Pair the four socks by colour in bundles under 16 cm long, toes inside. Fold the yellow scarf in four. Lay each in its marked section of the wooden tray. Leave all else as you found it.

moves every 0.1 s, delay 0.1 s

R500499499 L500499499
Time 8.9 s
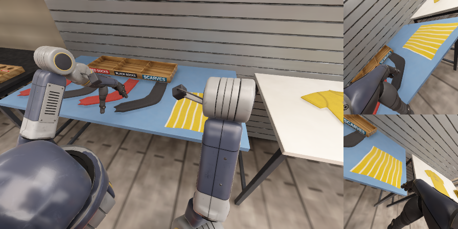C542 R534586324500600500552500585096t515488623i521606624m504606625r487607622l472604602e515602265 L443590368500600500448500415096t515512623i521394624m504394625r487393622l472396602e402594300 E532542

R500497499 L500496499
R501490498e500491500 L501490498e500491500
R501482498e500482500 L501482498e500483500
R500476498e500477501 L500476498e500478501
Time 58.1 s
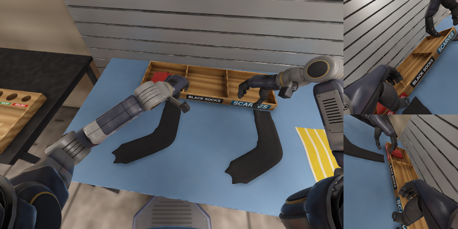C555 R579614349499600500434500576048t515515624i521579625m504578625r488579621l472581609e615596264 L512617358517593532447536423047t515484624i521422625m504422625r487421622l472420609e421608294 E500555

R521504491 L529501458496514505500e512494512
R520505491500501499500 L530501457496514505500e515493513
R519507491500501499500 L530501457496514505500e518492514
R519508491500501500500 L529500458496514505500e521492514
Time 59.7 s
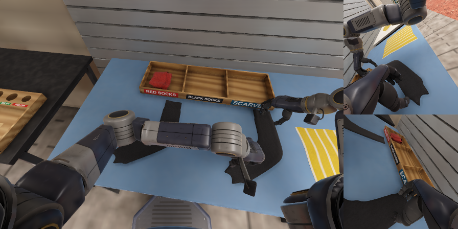C555 R605631339500600500441500580048t515515624i521579625m504578625r488579621l472581609e611604248 L561629289501600501401501486047t515484624i521422625m504422625r487421622l472420609e462598307 E500555

L501503496
R499499499
hold
L499500500
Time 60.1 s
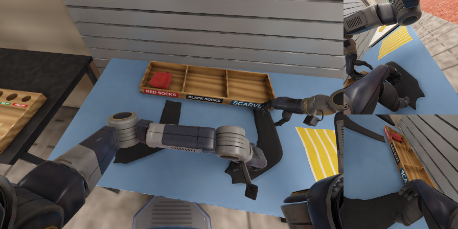C555 R605632339500600500441500581048t515515624i521579625m504578625r488579621l472581609e611605248 L562632287499600500401499489047t515484624i521422625m504422625r487421622l472420609e464599307 E500555

hold
R500501499 L499502499
R500508500 L500508498e499501499
R500514500 L501514498e499503498
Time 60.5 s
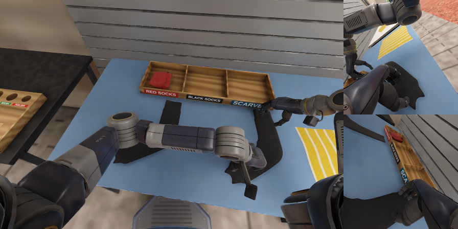C555 R605633339500600500441500580048t515515624i521579625m504578625r488579621l472581609e611605248 L563633287500600500401500489047t515484624i521422625m504422625r487421622l472420609e463599306 E500555

R500516501500501500500 L502515498500500499500e499506496
R500515501 L501514498e499506496
R500510500 L501511498
R500506499 L500507499
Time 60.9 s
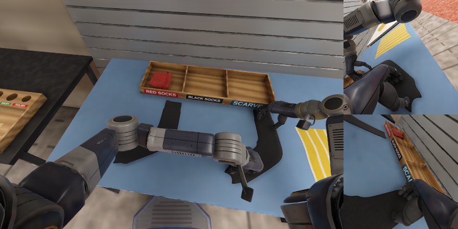C555 R606640339500600500441500581048t515515624i521579625m504578625r488579621l472581609e609607247 L563640286500600500401500489047t515484624i521422625m504422625r487421622l472420609e463601305 E500555

R499503499 L499503499
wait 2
Ri501500500 L499503500i501499501m500499501
R500503499t500505500i501496500m500496500r500496500l500495500 L499504500t500495500i501503500m500503500r500504500l500506500
Rt500506500i500495500r500495500l500494500 Lt500494500i500504500m500504500r500505500
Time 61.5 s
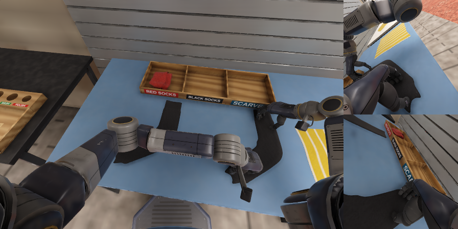C555 R606641340500600500441500581048t515515624i521578625m504578625r488579621l472581609e609608248 L564641287501600500401501489047t515485624i521422625m504422625r487421622l472420609e463602305 E500555

Rm500496500l500494500 Lt500495500i500505500m500504500r500505500l500506500
Rt500505500i500495500m500496500r500496500l500494500 L499504499t500495500m500504500r500505500l500506500
Rt500505500i500495500m500496500r500496500l500494500 Li500504500m500504500r500505500l500506500
Ri500495500m500496500r500496500l500495500 Lt500496500i500505500m500504500r500505500l500505500
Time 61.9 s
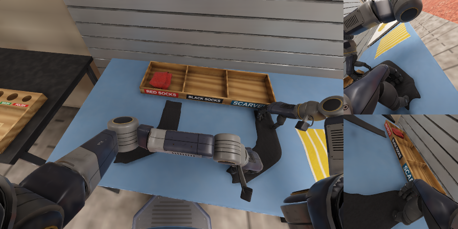C555 R606641340500600500441500581040t515518625i521574625m504574625r488574621l472574609e609608248 L564641287501600500401501489040t515481624i521426625m504426625r487427622l472427609e463602305 E500555

Rt500505500i500495500m500496500r500496500l500495500 Lt500496500m500504500r500505500l500505500
Rt500505500i500495500m500496501r500496500l500495500 Lt500495500i500504500m500504500r500505500l500505500
Rt500506500i500495500m500496501r500496500l500495500 Li500504500m500504500r500505500l501505500
Rt500506500i500495500m500496500r500496500l500495500 Lt500495500i500504500m500504500r500505500l501505500
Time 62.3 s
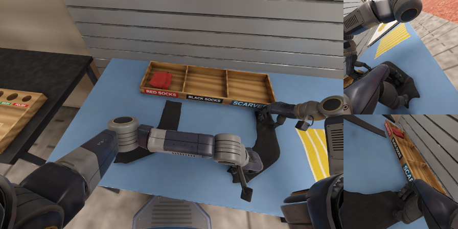C555 R606641340500600500441500581032t515521625i521568625m504569625r488568621l472567609e609608248 L564641287501600500401501489032t515478624i521430625m504431625r487433622l472433609e463602305 E500555

Rt500507500i500495500m500495500r500496500l500495500 Lt500495500i500504500m500504500r500505500l500505500
Rt500507500i500495500m500495500r500496500l500495500 Lt500495500i500505500m500504500r500505500l500504500
Rt500507499i500495500m500495500r500496500l500495500 Lt501495500m500504500r500505500l500504500
Rt500507499i500495500m500495500r500496500l501495500 Lt501494500i500505500m500504500r500505500l500505500
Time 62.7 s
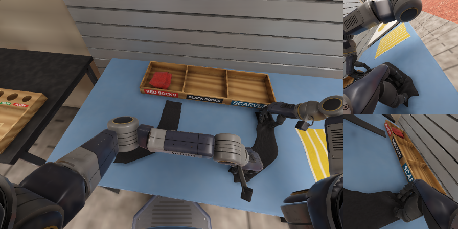C555 R606641340500600500441500581022t515526625i521562625m504563625r488564621l472561609e609608248 L564641287501600500401501489024t514473625i521434625m504435625r487439622l472440609e463602305 E500555

Rt500507499i500495500m500495500r500496500l501495500 Lt501494500i500505500m500504500r500506500
Ri500495500m500495500r500496500l500495500 Lt500494500i500505500m500504500r500506500l500505500
R499503499t499505500i500495500m500495500r500496500l500495500 Lt500494500i500505500m500504500r500506500l500505500
Rt499504500i500495500m500495500r500496500l500495500 Lt500494500i500506500m500504500r500506500l500505500
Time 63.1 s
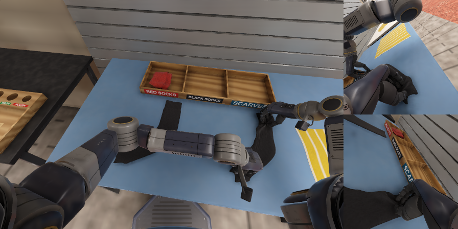C555 R606641340500600500441500581009t516533624i521556625m504557625r488559621l473555609e609608248 L564641287501600500401501489014t515468625i521438626m504440625r487446622l472445609e463602305 E500555

Rt499505500i500495500m500495500r500496500l500495500 Lt500494499i500506499m500504500r500506500l500505500
Rt499505500i500495499m500495500r500496500 Lt501493499i500503499m500505500
Rt499506500i500495499m500495500r500496500 Lt501493499i500501499m500505500
Rt499502500m500495500r500496500 Lm500505500
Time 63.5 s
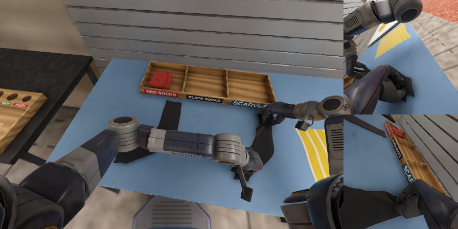C555 R606641340500600500441500581001t516535625i521551626m504552626r488554621l472549609e609608248 L564641287501600500401501489005t514463625i521443626m504444625r487453622l472451609e463602305 E500555

Rt501516495i499491497m500496498r500494500 Lt501496500m500501500r500498500l501499500
Rt502530488i498484493m500492496 Lt502486495i500508498m500504498r500496500l501497500
Rt504540480i497479490m501490494 Lt504473488i499515495m500508496r500497500
Lt505464481i499520492m500511495l500498500
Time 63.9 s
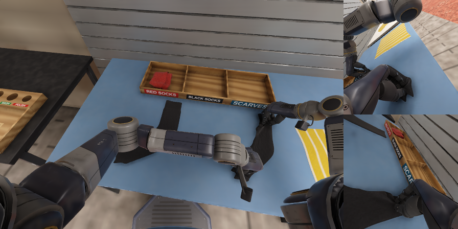C555 R606641340500600500441500581000t516535625i521550626m504550626r488548622l472549609e609608248 L564641287501600500401501489002t514461625i521442625m504445626r487452622l473450609e463602305 E500555

hold
hold
R499502499 L498503499r500501500l500501500
R498496499 L498497499i498519492
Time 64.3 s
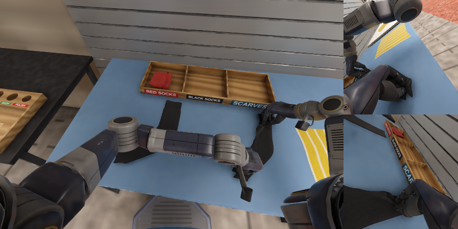C555 R606641340500600500441500581000t517536625i522551626m507550626r488547621l472549609e609608248 L564641287501600500401501489000t514459624i521443625m503445625r487450622l473448609e463602305 E500555

R498487499 L497488499
R495473500 L495474500
R491464500e511486504 L491464500
R484461500e511484506 L485462500
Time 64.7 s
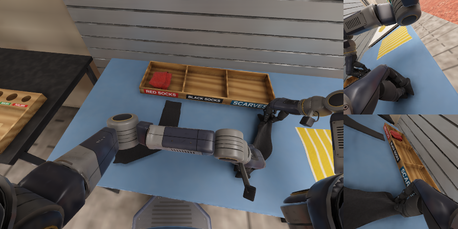C555 R605633339500600500441500581000t517536625i522551626m507551626r488547621l472549609e610606248 L563633286500600500401500489000t512458624i516443625m503445626r487451622l473449609e463600306 E500555

R480463501e509486508 L481464502
R481471502e507490509 L481471503m502512495
R484480502e505493508 L484480502
R491489501 L491489500
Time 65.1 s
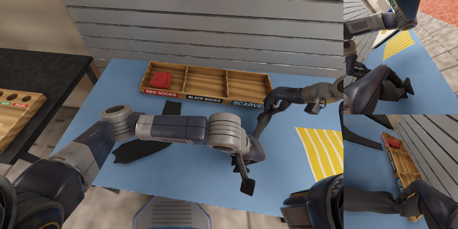C555 R597619340500600500441500581000t517536625i522551626m507551626r488547621l472549609e614600251 L555619288501600500401501489000t513458624i516443625m504445626r487451622l473449609e460595310 E500555

R497496499 Li503520492
hold
L499500499t506466482m500512494
Lr500501500
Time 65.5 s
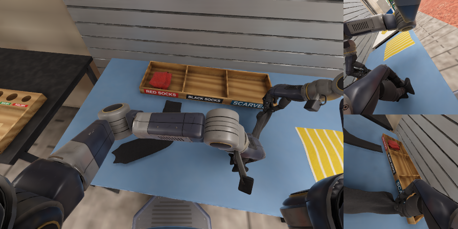C555 R596617341500600500441500581000t517536625i522551626m507551626r488547621l472549609e615599252 L554617288500600500401500489000t513459624i516444625m504446626r487451622l473449609e459594311 E500555

Lt506465481i503520491
Ll500501500
hold
Lt503466482
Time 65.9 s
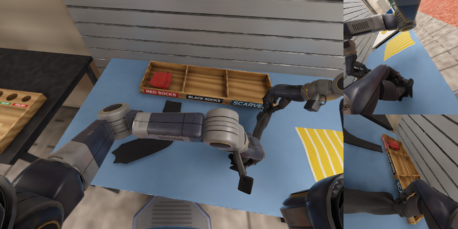C555 R596617341500600500441500581000t517536625i522551626m507551626r488547621l472549609e615599252 L554617288500600500401500489000t516457624i526445626m503448625r487452622l473450609e459594311 E500555

Li493518492m502510495
hold
hold
Lt502467482i490516493r500501500
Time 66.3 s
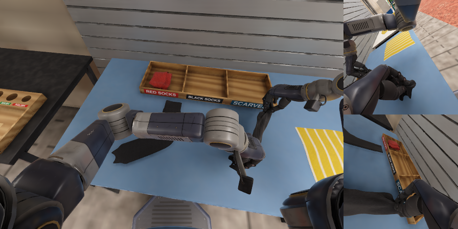C555 R596617341500600500441500581000t517536625i522551626m507551626r488547621l472549609e615599252 L554617288500600500401500489000t518456624i530446625m504448625r487452622l473450609e459594311 E500555

hold
Li491518492
Li493520491
Ll500501500
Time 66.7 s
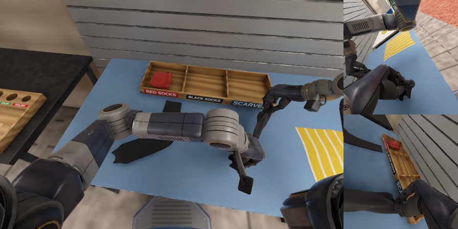C555 R596617341500600500441500581000t517536625i522551626m507551626r488547621l472549609e615599252 L554617288500600500401500489000t517455624i529445626m504447626r487453622l473450609e459594311 E500555

Li489517492
hold
Li492519491
Li500525489
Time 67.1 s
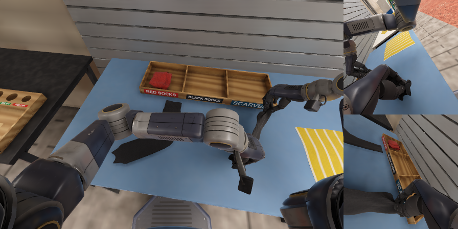C555 R596617341500600500441500581000t517536625i522551626m507551626r488547621l472549609e615599252 L554617288500600500401500489000t516454623i516439627m503447626r487453622l472451609e459594311 E500555

hold
hold
hold
hold
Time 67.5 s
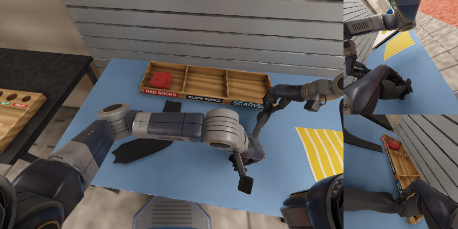C555 R596617341500600500441500581000t517536625i522551626m507551626r488547621l472549609e615599252 L554617288500600500401500489000t520454624i521439627m504452624r487453622l473451609e459594311 E500555

Li498526489
hold
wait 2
R490499500 L489500499
R478499500 L477500500
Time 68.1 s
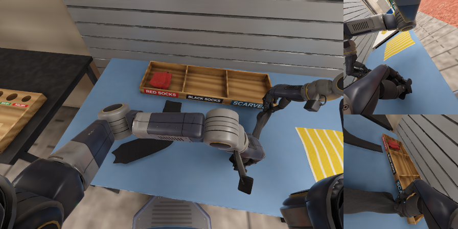C555 R596617341500600500441500581000t517536625i522551626m507551626r488547621l472549609e615599252 L554617288500600500401500489000t520453623i523439627m504456622r487453622l473451609e459594311 E500555

R466500500 L465500501e468506499
R457500500501501500500 L456500502500501500500e459507497
R453500500 L451500502m500501500e454510492
R452500500500501500500 L450501501e452511487
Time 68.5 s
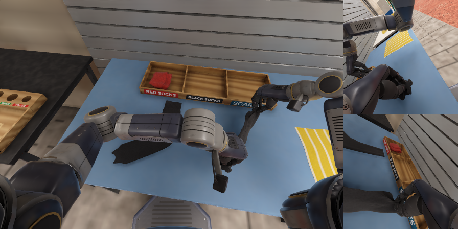C555 R583618341500600500442500581000t517536625i522551626m507551626r488547621l472549609e613602254 L540618289501600500401501490000t520453623i523439627m505457621r487453622l473451609e445597310 E500555

R452500500500501500500 L450501501500501501500e451510483
R452500500500501500500 L450501502500502501500e451509478
R451500500500501501500 L450501502e451508473
R451500500501501501500 L450500502e451506467
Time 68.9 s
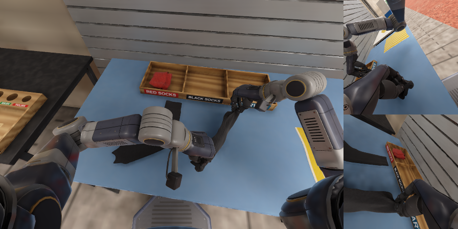C555 R562618341500600500443500582000t517536625i522551626m507551626r488547621l472549609e610603261 L518618290501600500400501491000t517450622i524439627m504457621r487453622l473451609e424602302 E500555

R451500500501501500500 L450500502500501501500e453504462
R452500500500501500500 L450501503e455502456
R452501501500501500500 L450502503499501501500e459502451
R453503502500502500500 L450503504e465500446
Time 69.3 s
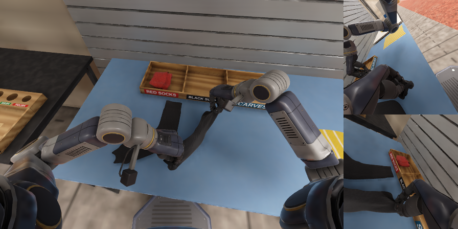C555 R541618342500600500444500583000t517536625i522551626m507551626r488547621l472549609e606604273 L497619291501600500400501492000t517450622i524439627m504457621r487453622l473451609e403604284 E500555

R454508504 L451507506500501501500e472500443
R456513506 L453511508e480500445
R460518509501501500500 L457517510500501500500e488500451
R466521512 L462522512e493499461
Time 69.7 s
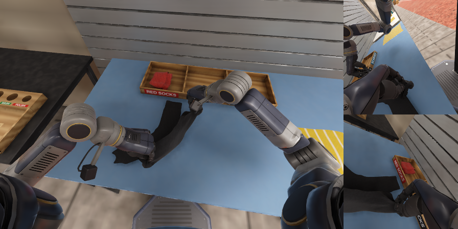C555 R520622344500600500446500584000t517536625i522551626m507551626r488547621l472549609e597603287 L475622294501600500400501494000t517450622i524439627m504457621r487453622l473451609e391605259 E500555

R473522512501501501500 L469523513500501501500e498500474
R479521512501502501500 L476523513e500500484
R484519510 L482520511500501501500
R487516508 L486517508
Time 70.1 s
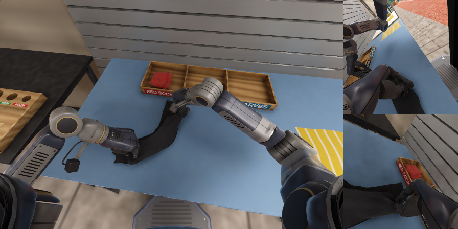C555 R508632349500600500448500585000t517536625i522551626m507551626r488547621l472549609e588605293 L461632299501600500400501495000t517450622i524439627m504457621r487453622l473451609e390605245 E500555

R491511506 L490513506500501500500
R494507504500501500500 L493508504
R497504501 L497504502
L499501500501500501500
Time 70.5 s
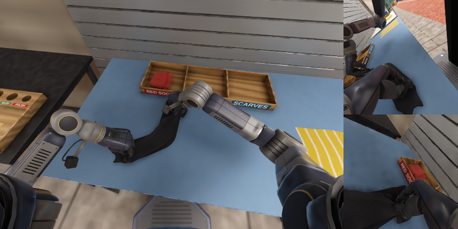C555 R503637352500600500449500586000t517536625i522551626m507551626r488547621l472549609e584606294 L456638302501600500400501496000t517450622i524439627m504457621r487453622l473451609e390605243 E500555

hold
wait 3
R501499500
hold
hold
